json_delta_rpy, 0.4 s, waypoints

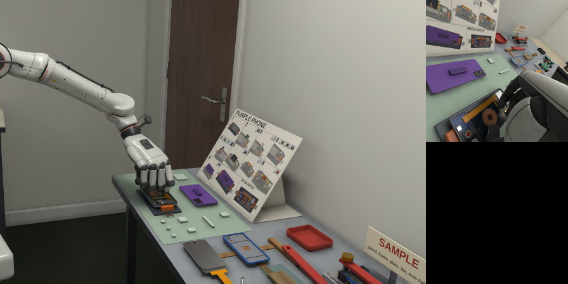R 613 -120 817, 3 1 -100, 25 -97 0, 21, tips 24 36 155, 24 96 156, 9 62 105, -14 57 94, -30 55 84. Base. Camera -102 -1286 1395, 61 75 -28, 79 -61 8

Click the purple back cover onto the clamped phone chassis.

{"arm": {"position": {"x": 10.3, "y": -3.5, "z": 3.1}, "rotation": {"roll": 0.0, "pitch": 0.1, "yaw": 4.5}, "grip": 0.11, "thumb": {"thumb_x": 0.0, "thumb_y": 5.0, "thumb_z": 0.0}, "index": {"index_x": 0.0, "index_y": -5.0, "index_z": 0.0}, "middle": {"middle_x": 0.0, "middle_y": 0.1, "middle_z": -0.3}, "ring": {"ring_x": 0.0, "ring_y": 0.1, "ring_z": 0.4}, "little": {"little_x": 0.3, "little_y": -0.4, "little_z": -0.5}}, "base": {"forward": -0.1, "left": 0.1, "turn_left": 0.0}}
